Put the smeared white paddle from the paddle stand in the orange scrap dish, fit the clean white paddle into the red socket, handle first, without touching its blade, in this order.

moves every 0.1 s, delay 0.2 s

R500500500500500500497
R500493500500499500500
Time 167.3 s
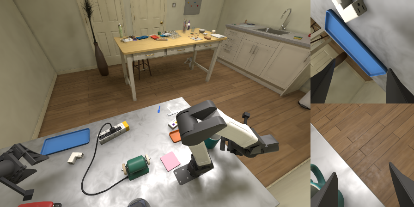C542 R600635349523569569597485483074 L374635306502568573428552454075

R500481501499498499495
R495472508497490494500
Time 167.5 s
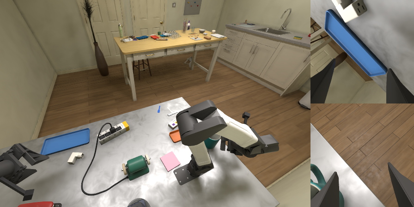C542 R600634349522569569597485483072 L374635306502568573428552454075

R488470516494480486496
R479477521492472482500
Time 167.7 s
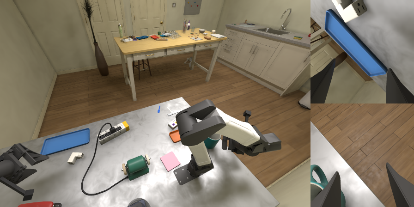C542 R599629350521569569598482488067 L374635306502568573428552454075

R474484521492468480500
R473490519492467479500
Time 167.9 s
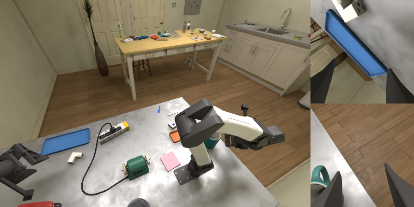C542 R595624354517570569595471507063 L374635306502568573428552454075

R474494517493467479495
R474497516494467480500
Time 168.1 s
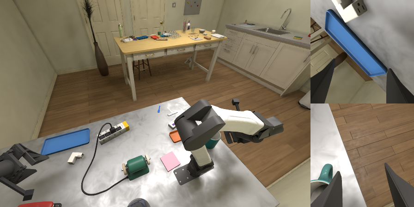C542 R589622359510572568582456535058 L374635306502568573428552454075

R474499514494467480500
R475501512495467479500
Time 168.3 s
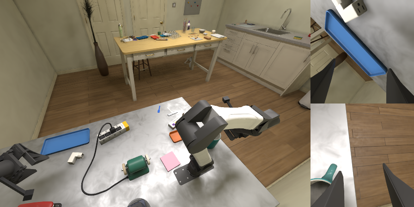C542 R585621361506573568570449549058 L374635306502568573428552454075

R476502510496467479495
R477503509497466480500
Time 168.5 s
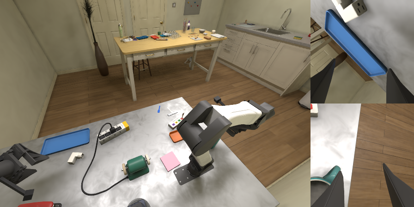C542 R580621364502575566550442565058 L374635306502568573428552454075

R477503508497465480500
R479504506498465479500
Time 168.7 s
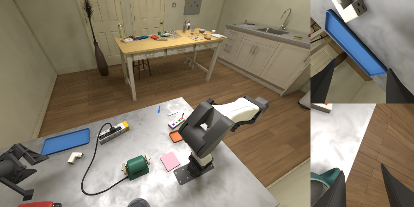C542 R575622366497577564525438575053 L374635306502568573428552454075

R479504505499466479495
R481505505500466480500
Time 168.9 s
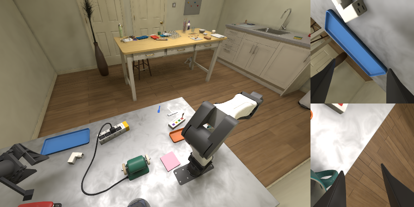C542 R571623367493578562498438578053 L374635306502568573428552454075

R481506505500465480500
R482507505501465481500
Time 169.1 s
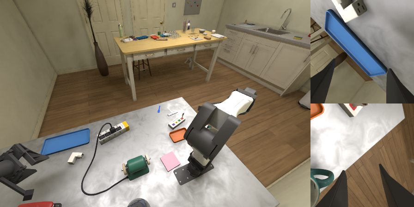C542 R567624368490579560471440574048 L374635306502568573428552454075

R482506504502465481500
R484507505502466481500
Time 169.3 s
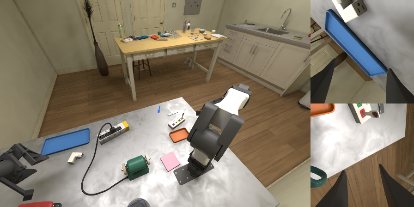C542 R563625369486580558447444564048 L374635306502568573428552454075

R485507507503465480500
R486508509504465480500
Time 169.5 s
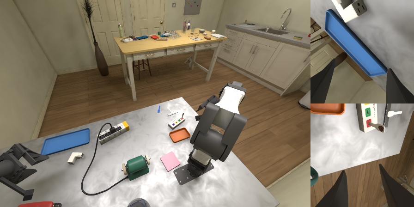C542 R559627370482582555423454544048 L374635306502568573428552454075

R486507509505465481500
R486508510506465481500
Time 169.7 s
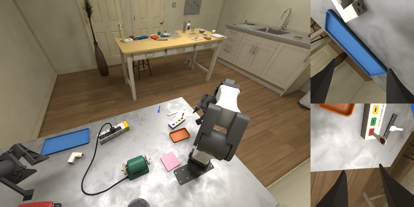C542 R557628371481583553412461529048 L374635306502568573428552454075

R487509510506465481500
R486514510506465482500
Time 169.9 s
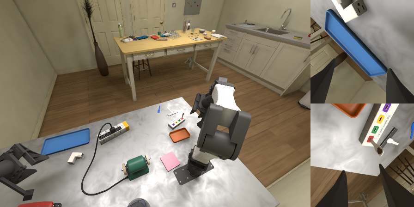C542 R553630373478583551403475499048 L374635306502568573428552454075

R484520509505466483500
R486523507504472487500
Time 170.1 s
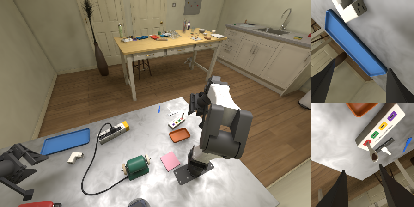C542 R550633375476584549404488475048 L374635306502568573428552454075

R490523504504481490500
R495518502502490494500
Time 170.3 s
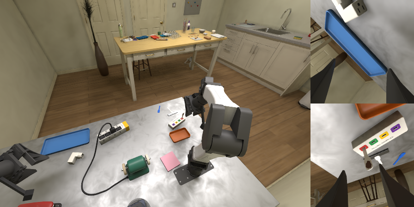C542 R548636376475584547408495461048 L374635306502568573428552454075

R497510500501495497500
R499503501
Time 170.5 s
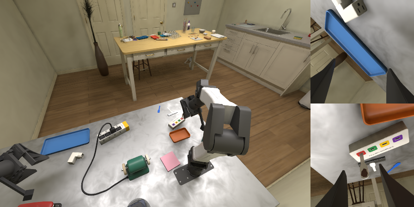C542 R546640377475585547412500453048 L374635306502568573428552454075

hold
R500501500500500500496
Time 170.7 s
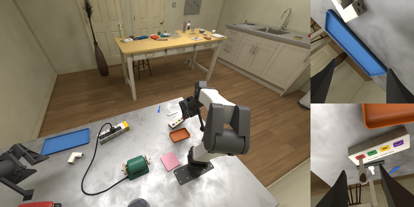C542 R546640377475585547412500452048 L374635306502568573428552454075

R499503504
R495507511501499500496
R494510517503500502500
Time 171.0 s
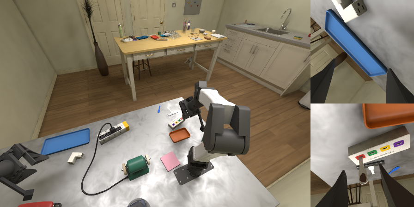C542 R546640377475584547412500452048 L374635306502568573428552454075

R493511519505500503500
R494512518508499505496
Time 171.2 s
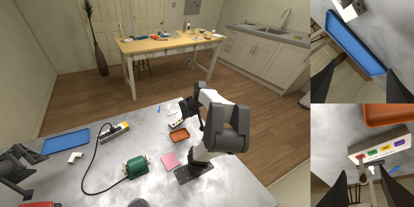C542 R545642380474584548412500452044 L374635306502568573428552454075

R494515517511498507500
R495516511516497509496
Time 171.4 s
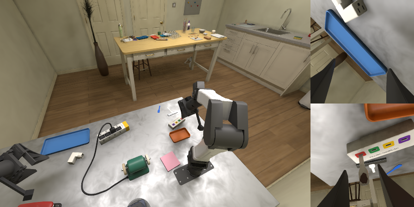C542 R544644383472581551412500452040 L374635306502568573428552454075

R497516505521497511500
R499511499521497509496
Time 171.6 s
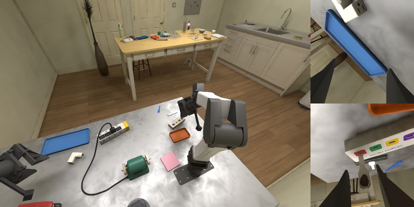C542 R543647387466572560413500450036 L374635306502568573428552454075

R499505497517497506500
R499500498512497503496
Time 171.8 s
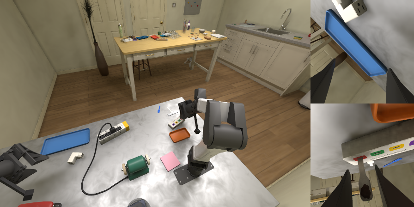C542 R543650387461563567414501449032 L374635306502568573428552454075

hold
R500500500502500500496
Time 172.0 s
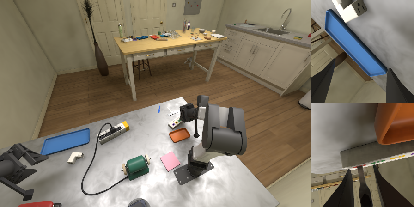C542 R542651386457555572415503447028 L374635306502568573428552454075

hold
R501500500501501500496
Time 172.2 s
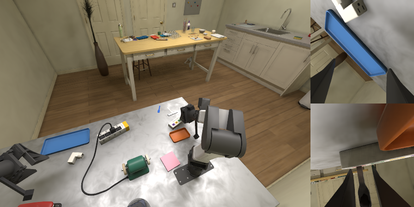C542 R542651386456553573416504446024 L374635306502568573428552454075

hold
R501500500500500500496
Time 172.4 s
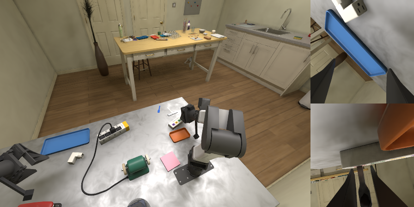C542 R542651386456553573415504447020 L374635306502568573428552454075

hold
R500499500500500500496
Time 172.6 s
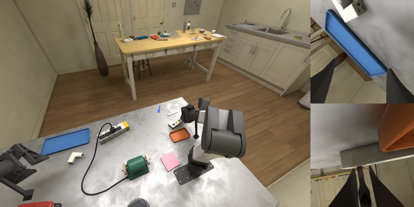C542 R542651386457552573415504447016 L374635306502568573428552454075

hold
R500499500501500500497
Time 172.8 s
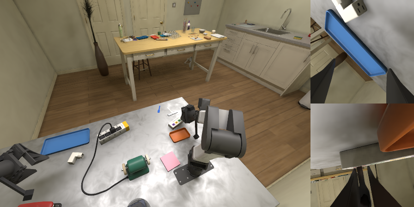C542 R542651386457553573415504447012 L374635306502568573428552454075

hold
R501499500500500501497
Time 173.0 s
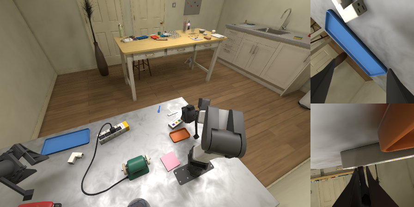C542 R542651386457552573415505447009 L374635306502568573428552454075

hold
R499499500
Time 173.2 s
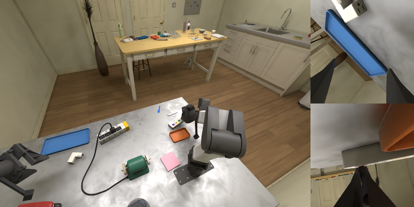C542 R543651386457552574415505447008 L374635306502568573428552454075

hold
R500500500500500500500
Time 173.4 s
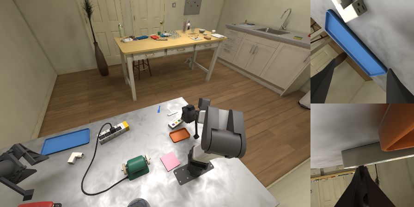C542 R542651386456552573415504447008 L374635306502568573428552454075

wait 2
R501492501
R501484502
R499476502
R496474501499498498500
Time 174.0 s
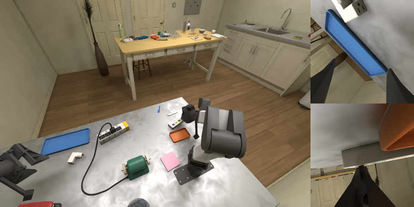C542 R543648386457552573415504447008 L374635306502568573428552454075

R489476494493494491500
R479482485487489482500
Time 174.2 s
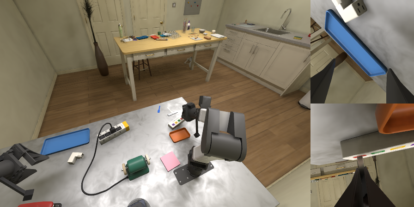C542 R542645386456553573416504447008 L374635306502568573428552454075

R476492474484484476500
R480503468483481473500
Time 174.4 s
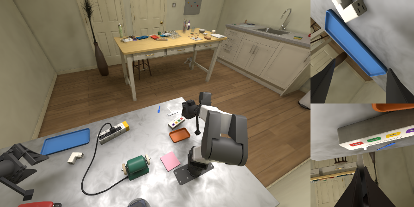C542 R538640384458564565420508440008 L374635306502568573428552454075

R488508465484480471500
R494508467487478471500
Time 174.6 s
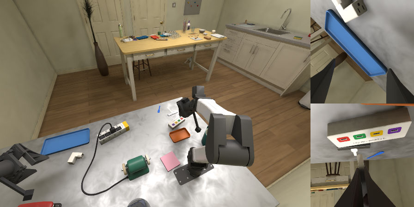C542 R534640378464577552430514430008 L374635306502568573428552454075

R498506470489477471500
R500504474491476471500
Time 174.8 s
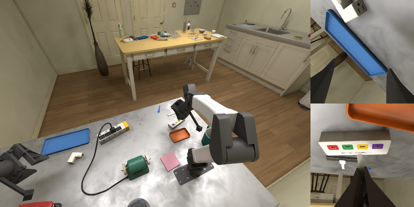C542 R532642373471586542441518421008 L374635306502568573428552454075

R503502477493475471500
R505501480494475471500
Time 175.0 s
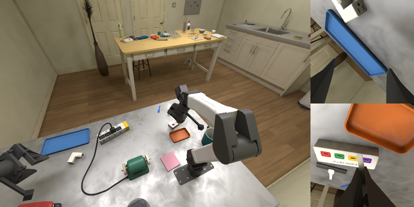C542 R532643367483593532458522412008 L374635306502568573428552454075

R506500485495475472500
R506500489497474472500
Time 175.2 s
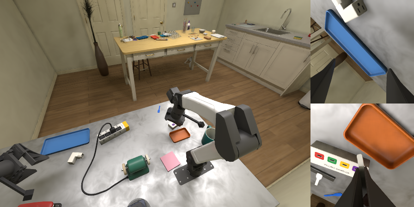C542 R533644362500597525484524404008 L374635306502568573428552454075

R506503492498474473500
R506509493499475474500
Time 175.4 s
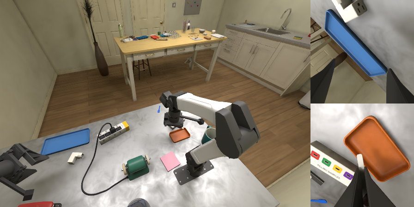C542 R534644359514596524505523403008 L374635306502568573428552454075

R505516495499482481500
R504519497499488488500
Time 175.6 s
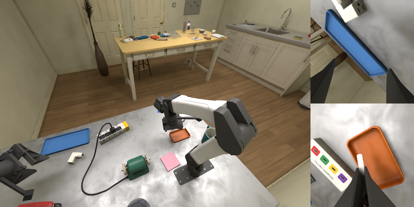C542 R534645358523594525520521404008 L374635306502568573428552454075

R502513499500495495500
hold
